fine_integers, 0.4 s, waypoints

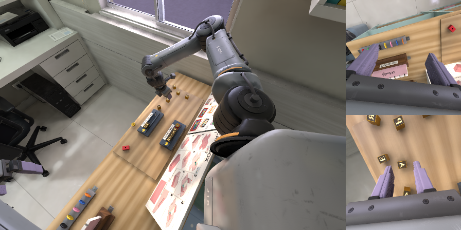R 288 -605 90, -19 -27 -94, -82 57 0, 40. L 640 -34 330, 0 -6 -100, -74 -67 4, 94. Base. Head -81 60. Camera 170 -66 796, 7 -49 -87, -99 -15 0
28765,-60509,9018,13116,-25105,2274,4022,64008,-3438,32986,28240,-12437,337,9400,0,0,0,-14221,10502

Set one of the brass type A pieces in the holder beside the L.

28221,-61924,6981,12891,-25209,2236,4022,64043,-3417,33015,28250,-12442,336,9400,-4,1,0,-14217,10501
